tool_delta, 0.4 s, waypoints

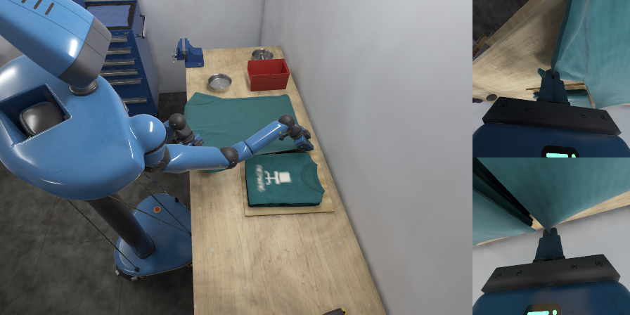R 403 1049 824, 67 74 -6, 9 0 100, 2. L -132 1038 727, 44 85 -30, 55 0 83, 4. Base. Camera 1991, 2 81 58, 100 -3 0

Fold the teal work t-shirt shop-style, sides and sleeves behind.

R488515484493499493501 L483517452500485499502 B501501499
